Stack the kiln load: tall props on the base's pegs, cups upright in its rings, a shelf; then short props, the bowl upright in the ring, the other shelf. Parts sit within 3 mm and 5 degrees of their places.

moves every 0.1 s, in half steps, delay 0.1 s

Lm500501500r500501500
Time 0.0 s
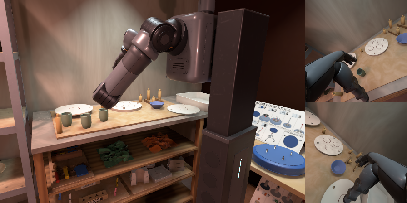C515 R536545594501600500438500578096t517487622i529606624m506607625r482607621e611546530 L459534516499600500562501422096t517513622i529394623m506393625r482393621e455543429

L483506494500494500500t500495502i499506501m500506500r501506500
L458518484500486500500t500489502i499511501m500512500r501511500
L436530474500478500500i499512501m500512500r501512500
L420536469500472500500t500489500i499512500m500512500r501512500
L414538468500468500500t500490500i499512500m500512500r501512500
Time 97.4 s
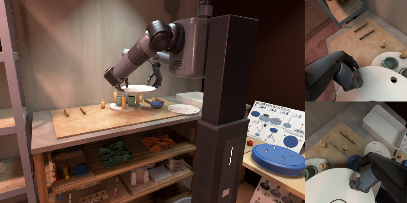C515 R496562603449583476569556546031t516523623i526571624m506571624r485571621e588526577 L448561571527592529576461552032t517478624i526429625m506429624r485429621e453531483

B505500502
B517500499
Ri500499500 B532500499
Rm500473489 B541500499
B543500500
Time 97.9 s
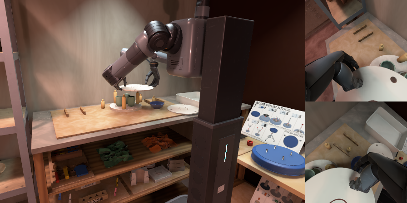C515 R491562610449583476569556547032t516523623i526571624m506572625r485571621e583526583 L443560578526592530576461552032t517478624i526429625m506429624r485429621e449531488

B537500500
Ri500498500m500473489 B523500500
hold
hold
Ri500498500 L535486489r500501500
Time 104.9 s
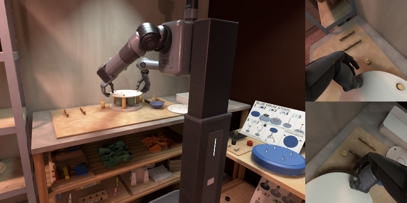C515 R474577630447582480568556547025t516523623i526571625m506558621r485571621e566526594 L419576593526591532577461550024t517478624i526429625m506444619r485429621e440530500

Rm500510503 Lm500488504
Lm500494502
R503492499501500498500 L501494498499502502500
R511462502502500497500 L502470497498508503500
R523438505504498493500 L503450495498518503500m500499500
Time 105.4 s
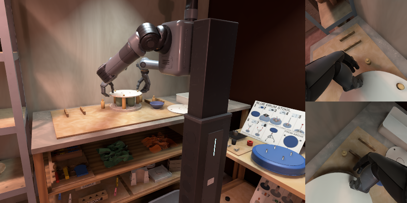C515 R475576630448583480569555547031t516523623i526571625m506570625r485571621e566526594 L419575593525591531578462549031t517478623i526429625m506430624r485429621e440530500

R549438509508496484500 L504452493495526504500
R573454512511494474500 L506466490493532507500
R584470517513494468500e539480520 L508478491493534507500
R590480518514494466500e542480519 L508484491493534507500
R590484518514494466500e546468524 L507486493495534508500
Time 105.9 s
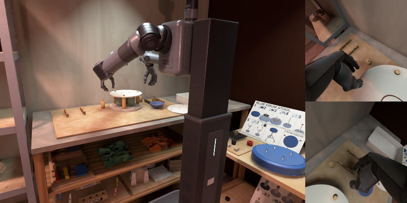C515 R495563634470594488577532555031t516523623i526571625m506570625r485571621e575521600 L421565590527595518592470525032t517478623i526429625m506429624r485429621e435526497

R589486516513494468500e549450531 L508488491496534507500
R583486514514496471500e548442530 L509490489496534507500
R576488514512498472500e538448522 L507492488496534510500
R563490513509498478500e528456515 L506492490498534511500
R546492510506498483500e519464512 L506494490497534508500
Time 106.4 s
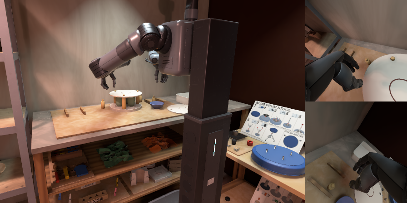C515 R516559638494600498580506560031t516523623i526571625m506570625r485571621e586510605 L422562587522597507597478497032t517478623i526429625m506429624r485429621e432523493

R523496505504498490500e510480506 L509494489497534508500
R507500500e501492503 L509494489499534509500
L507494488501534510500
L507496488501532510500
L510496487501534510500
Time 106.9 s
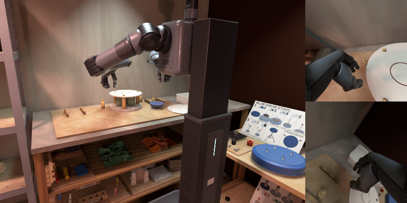C515 R520559639500600500579500561031t516523623i526571625m506570625r485571621e589504607 L424561584514599500593486466032t517478623i526429625m506429624r485429621e429520486

L510494487502534508500
L509494489502534508500
L507494488504532509500e490480468
L507496488504530509500
L507496488503528507500
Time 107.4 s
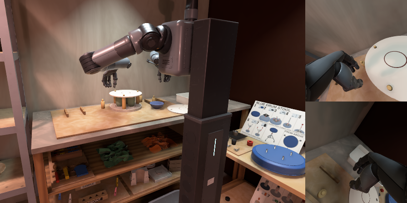C515 R520559639500600500579500561031t516523623i526571625m506570625r485571621e589504607 L426559581504600499579496438032t517478623i526429625m506429624r485429621e426517477

L506496490501524506500
L506498494502518504500
hold
hold
L500498500500500500500
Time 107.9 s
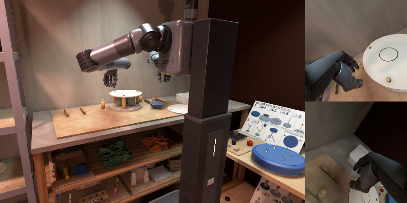C515 R520559639500600500579500561031t516523623i526571625m506570625r485571621e589504607 L428559580500600500568500426032t517478623i526429625m506429624r485429621e425514471

hold
B499500501
B490500507
B474500518
B460499529
R505490484 L506492483 B453498535
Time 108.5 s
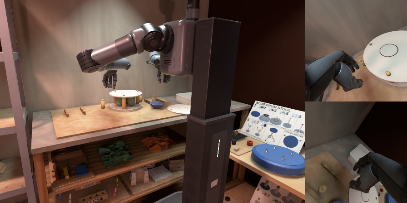C515 R518560631500600499576500565031t516523623i526571625m506570625r485571621e589504600 L428560568501600499571499429032t517478623i526429625m506429624r485429621e432514457

B453498533
B459499525
B474500514
L496508518 B491500502
R494512517 B501500485
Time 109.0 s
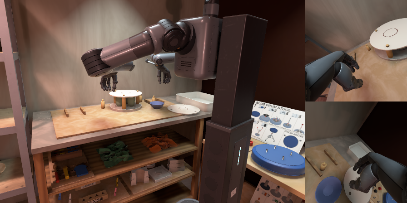C515 R518558610499600501571500571031t516523623i526571625m506570625r485571621e589505589 L434558539500600501577501436032t517478623i526429625m506429624r485429621e445514433

B502500466
R503498499 L502500501 B501500452
R510494495500502500500 B500500450
B499500460
B499500480
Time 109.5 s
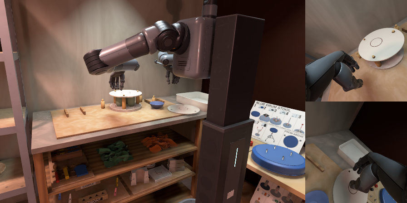C515 R539559617500600500580500559031t516523623i526571625m506570625r485571621e604505585 L445558559500600500567500425032t517478623i526429625m506429624r485429621e441514449

B506500497
R489498498 L490504496 B520500504
B535500504
B543500502
B543500501
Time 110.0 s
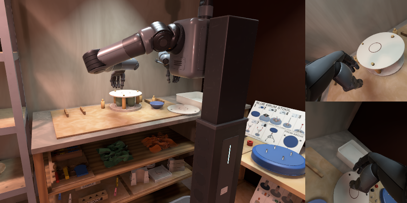C515 R535558625500600501581500558031t516523623i526571625m506570625r485571621e604505591 L441558569500600501565500424032t517478623i526429625m506429624r485429621e437514460

B534500500
R503496492 B519500500
R505490484502498501500
hold
hold
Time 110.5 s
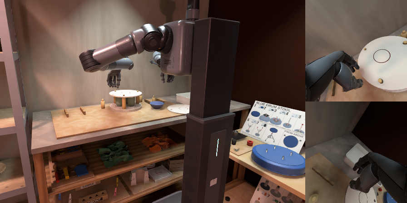C515 R527560639501600499581500559031t516523623i526571625m506570625r485571621e597504604 L433560582501600499566499424032t517478623i526429625m506429624r485429621e429514472

hold
hold
L490510515
hold
R503496495
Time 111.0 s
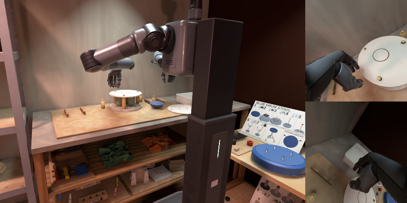C515 R528559638500600499581500559031t516523623i526571625m506570625r485571621e596505603 L434560581500600500566499424032t517478623i526429625m506429624r485429621e430514472

hold
hold
L484512511500502500500t500506500i501494500m500494500r499494500
L461528528500506500500t500511500i501489500m500489500r499489500
L444538541500510500500m500490500
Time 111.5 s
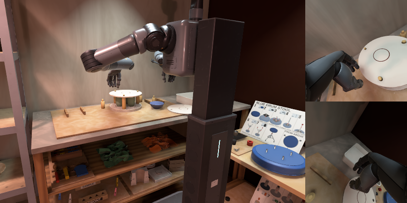C515 R529559637500600500581500559031t516523623i526571625m506570625r485571621e596504603 L432560582500600500565500424038t517481624i526426625m506426625r485426621e430514472

L435542544500512500500
L428546547502512501500
L424548550502512501500
L427548549502512501500
L435546544502510501500
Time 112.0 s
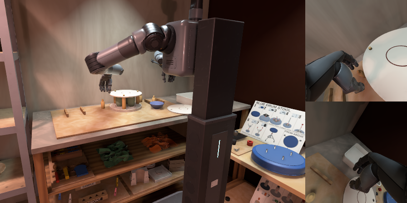C515 R529559637500600500581500559031t516523623i526571625m506570625r485571621e596504603 L414572594500600500556500417053t517488624i527418625m506418625r484418621e431517482

L451546533502508501500
L472546518
L490534505
L497514501
L500502500502500501500
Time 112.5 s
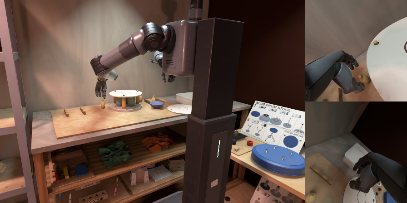C515 R529559637500600500581500559031t516523623i526571625m506570625r485571621e596504603 L404583601500600500552500414054t517488624i527418625m506418625r484418621e434520492

hold
hold
hold
L496518502t500495500i500503500m500503500r500503500e501500506
L493536503t500489500i499509500m500509500r501509500
L496544502t500487500i499512500m500512500r501512500
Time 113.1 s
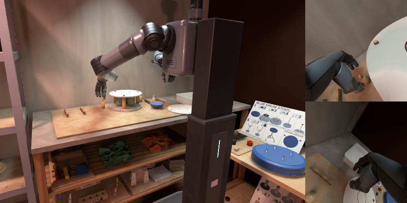C515 R529559637500600500581500559031t516523623i526571625m506570625r485571621e596505603 L404585601500600501552501414052t517488624i527419625m506418625r484419621e435520492

L497544501t500489500i499513500m500512500r501511500
R500500500 L500538500t500490500i499509500m500512500r501511500
L500528500t500492500i499507500m500505500r500504500
L500514500502502501500t500502500i500502500m500505500r500504500
Lt502488496i499509497m500502498r501506500
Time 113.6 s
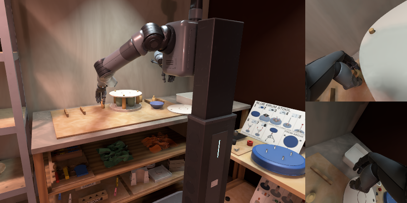C515 R529559637500600500581500559031t516523623i526571625m506570625r485571621e596505603 L403596601500600501552501414022t516473624i525435626m506435625r486435621e438524495

L500504500t503474490i499515494m500506497
L500502500t504469488i499517494m500506497
Lt504470488i499518493m500508497r500501500
Lt505469487i498521492m500509496
Li498521492
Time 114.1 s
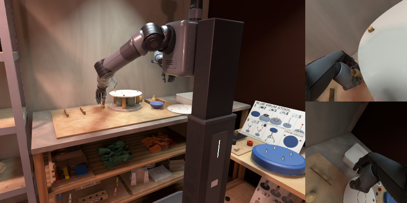C515 R529559637500600500581500559031t516523623i526571625m506570625r485571621e596505603 L403596601499600501551501414019t516470623i525435625m506435624r486441621e438525495

Lt505472489i498520493m500509497
Lt505474490i498519493
Lt505475491i499518494m500508497
Lt505477492i499517494m500508497
Lt505478492i499516494m500507497
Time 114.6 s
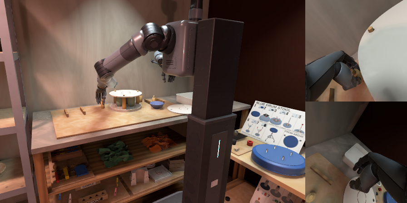C515 R529559637500600500581500559031t516523623i526571625m506570625r485571621e596505603 L403596601499600501551501414019t515470623i525435625m506435624r486441621e438525495

Lt505479493i499516495
Lt504480493i499515495m500507498
Lt504478493i499516495
Lt504478492
L500496500
L500470500
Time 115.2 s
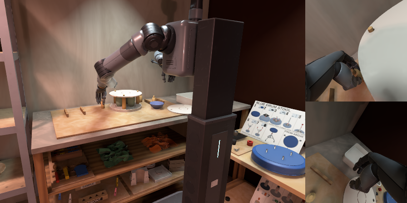C515 R529559637500600500581500559031t516523623i526571625m506570625r485571621e596505603 L403596601499600501551501414019t516471623i525435625m506435624r486441621e438525495

L499438502
L499412502
L500398500
L503392502498498499500e475452487
L508398510498496499500e481456500
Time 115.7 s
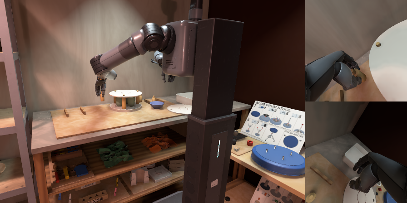C515 R529559637500600500581500559031t516523623i526571625m506570625r485571621e596505603 L403578601499600502551502414019t516471623i525435625m506435624r486441621e433518491

L524408526500488500500e492470521
L541424544500480500500
L558452562502472501500
L567480570501468503500
L566500567501468503500
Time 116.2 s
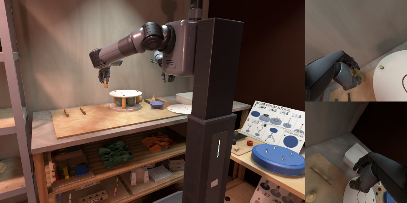C515 R529559637500600500581500559031t516523623i526571625m506570625r485571621e596504603 L412556610499600502563502423019t516470623i525435625m506435624r486441621e433512499

L555512555502474501500
L535526534502484501500
L515534514502492501500
L503524502
hold
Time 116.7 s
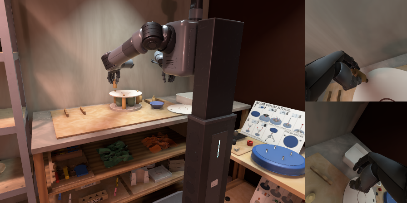C515 R529559637500600500581500559031t516523623i526571625m506570625r485571621e596504603 L424561623498600502578503437019t516470623i525435625m506435624r486441621e442516514

hold
hold
hold
L501502498
L500504496
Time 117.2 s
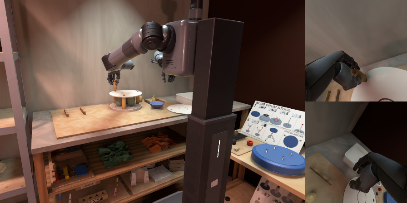C515 R529559637500600500581500559031t516523623i526571625m506570625r485571621e596504603 L424562623498600503578503437019t516470623i525435625m506435624r486441621e443517514

L502504497501500503500
L501504498
L501506498e497496498
L501508498
L500508500
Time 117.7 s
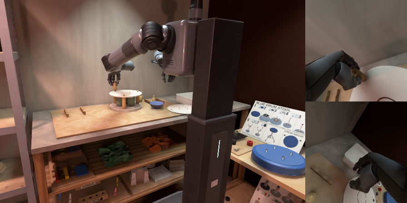C515 R529559637500600500581500559031t516523623i526571625m506570625r485571621e596504603 L424564622497600503578504437019t516470623i525435625m506435624r486441621e442517513

L500510500
L501510498
L501510498
L500508500
L500508500
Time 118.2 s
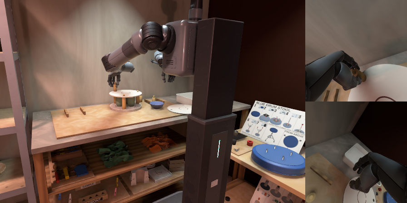C515 R529559637500600500581500559031t516523623i526571625m506570625r485571621e596504603 L424566622497600503578504437019t516470623i525435625m506435624r486441621e443517513

L500512500
L500500500
Lt505479493i499517494m500508497
hold
L500500500
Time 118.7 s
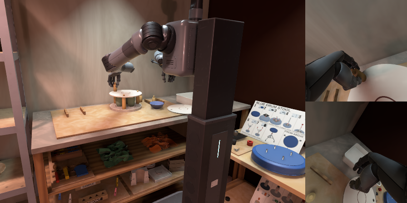C515 R529559637500600500581500559031t516523623i526571625m506570625r485571621e596505603 L424567622497600503578505437019t517471623i525435625m506435624r486441621e443518513

hold
hold
R480508506500488500500t500496500i500504500m500505500r500504500e488488504 Lt502487496i499510497m500504498
R459516512500476500500t500490500i501509500m500510500r499509500e474478507 L500498500t500498500i500502500m500501500
R447520517500468500500t500489500i501510500m500511500r499510500e466484505 Lt500501500i500499500m500499500r500499500
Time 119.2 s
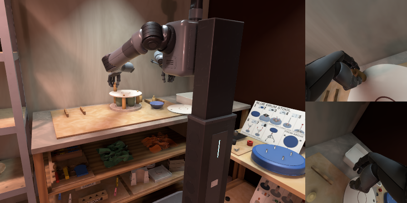C515 R527559637500600500579500562033t516522623i526572625m506572625r485572621e595504604 L424566622497600503578504437019t518471623i525435625m506435624r486441621e443518513

R439522519500464500500m500507500e464496501 Lt500501500i500498500m500498500r500498500
R436526519500464500500e461502499 L500500500t500501500i500498500m500498500r500497500
R436526519500462500500 L500494500t500502500i500498500m500497500r500497500
R436524519502462501500 L497468501t500507500i501493500m500493500r499490500
R436524519501462503500 L493438500t500512500i501488499m500488500r499484500
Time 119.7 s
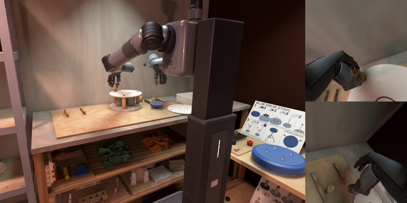C515 R511566643501600499555500584054t516512623i527582625m506582625r484582621e585502604 L424566622497600503578504437025t517474623i525432625m506432624r486438621e443518513

R436524519499462502500 L477422500498500499500r499486500
R436524519502462501500 L461420499r499491500
R436526519502462501500 L444434498498500499500
R436526519500462500500 L439454500e488464504
R436526519499462502500 L443466500499500497500
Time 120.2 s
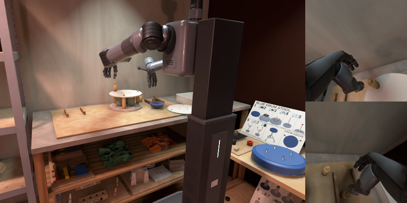C515 R494573648501600500522500598054t516512623i527582625m506582625r484582621e574504602 L416547622497600502578503437048t517486623i527420624m506421624r485421621e439510514

R436526519501462503500 L455476500
R439526519502464501500 L477488500
R447526517502468501500
R462534512501476503500
R477542507501486503500 L501500498
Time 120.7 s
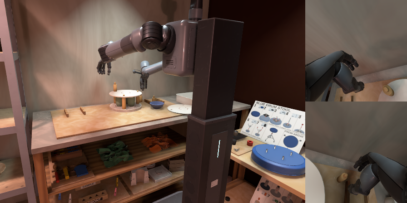C515 R477580654502600500487500599054t516512623i527582625m506582625r484582621e562507596 L407542622499600502578502437049t517486623i527420624m506421624r484420621e438505515

R489530503
R497510501
R500502500500500500500
hold
hold
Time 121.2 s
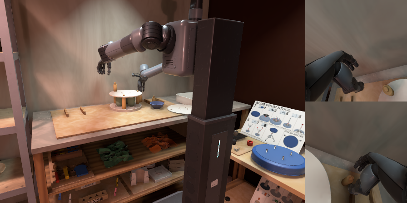C515 R474586655501600500481500598054t516512623i527582625m506582625r484582621e557510593 L407542622498600502578502437049t517486623i527420624m506421624r484420621e438505515

R502518504t500504500i500497500m500497500r500497500
R504536505t500510500i499492500m500492500r501492500
R501544503t500513500i499488500m500488500r501488500
R501542503502500501500t500511500i499487500m500488500r501488500
R500538500t501510500i499488500m500488500r501488500
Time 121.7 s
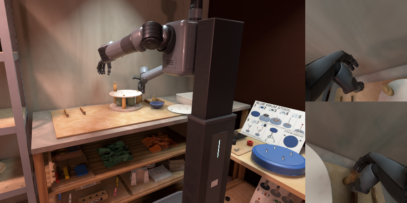C515 R474593656501600500481500598034t516522623i526572625m506572625r485572621e553515588 L407542622498600502578502437049t517486623i527420624m506421624r484420621e438505515

R500528500t500508500i499493500m500495500r500495500
R500516500t500499500i500496499m500495500r500495500
Rt501511496i499492497m500497498r500495500
Rt503525491i499485495m500493497
Rt504534486i499482493m500492496
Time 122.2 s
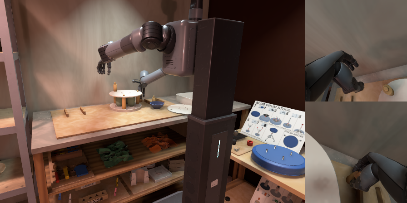C515 R474598656500600501481499598021t517526623i525563625m506564625r486562621e550517584 L407542622498600502578502437049t517486623i527420624m506421624r484420621e438505515

Rt505534486i498481492m500491496
Rt505534486i498479492m500488496r500498500
Rt506532487
Rt506530488i498480493m500488496
Rt506528490i499482494m500489496 L499500502
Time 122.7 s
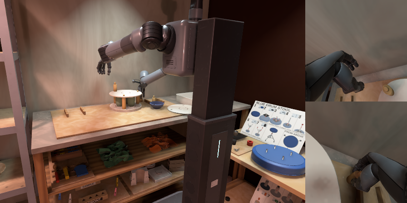C515 R474598656500600501481499598018t515529623i525563625m506565625r486558621e550517584 L407542622498600502578502437049t517486623i527420624m506421624r484420621e438505515

Rt505525491i499484494m500490496
Rt504523493i499485495m500491497
Rt504520494i499487496m500492497
Rt504519494i499488496
Rt504518495m500493498
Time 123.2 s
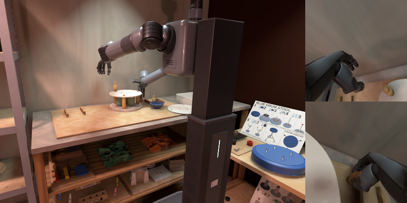C515 R474598656500600501481499598019t516528623i525563625m506565625r486558621e550517584 L407542622498600502578502437049t517486623i527420624m506421624r484420621e438505515

Ri499489497
Rt504519494i499488496
R500496500i499489496
R500470500
R502434501e543460553
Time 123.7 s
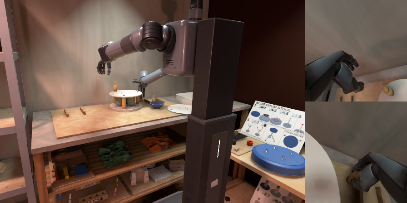C515 R474598656501600501481499598019t517528623i525563625m506565625r486558621e550517585 L407542622498600502578502437049t517486623i527420624m506421624r484420621e438505515

R503406502t503520494i499487496m500493497e548446556
R504394498t503521494e541444547
R501386491e535444538
R497390482498496499500e533448530
R491406457500492500500e532456525
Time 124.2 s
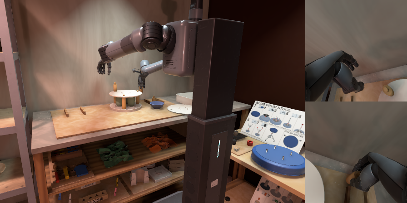C515 R475574655500600501481499598019t517528623i525563625m506565625r486558621e562504597 L407542622498600502578502437049t517486623i527420624m506421624r484420621e438505515

R490428430500490500500t502519494e531466519
R489456408501486498500e523480512
R489480397501484498500e515494507
R489500401501484498500e511502502
R489514415500486500500e503506499
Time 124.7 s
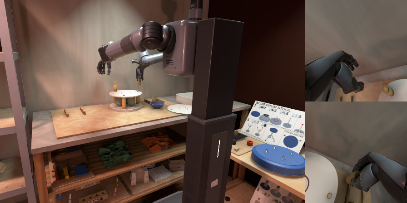C515 R472558636500600502471498596019t516528623i525563625m506565625r486558621e569497602 L407542622498600502578502437049t517486623i527420624m506421624r484420621e438505515

R491526447500492500500t503518494i499488496e496514495
R495534474e494518494
R499526490498498499500
hold
hold
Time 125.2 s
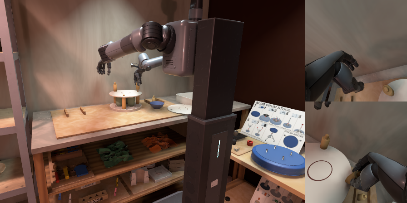C515 R470564623500600503464498593019t516528623i525563625m506565625r486558621e569500601 L407542622498600502578502437049t517486623i527420624m506421624r484420621e438505515

Rt503519494
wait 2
R500500500
R499504502
R499506502
R500506500501500503500
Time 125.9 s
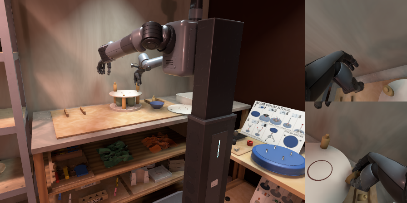C515 R470564623500600502464498593019t516528623i525563625m506565625r486558621e569500601 L407542622498600502578502437049t517486623i527420624m506421624r484420621e438505515

R498506499
R500508500
R500508500
R500510500
R500510500
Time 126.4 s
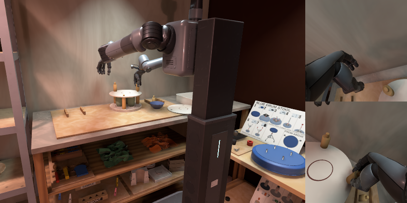C515 R469566623499600503464497593019t516528623i525563625m506565625r486558621e569501601 L407542622498600502578502437049t517486623i527420624m506421624r484420621e438505515

R500510500
R500508500
R500510500
R500510500
R500498500t504520494i499488496m500492497
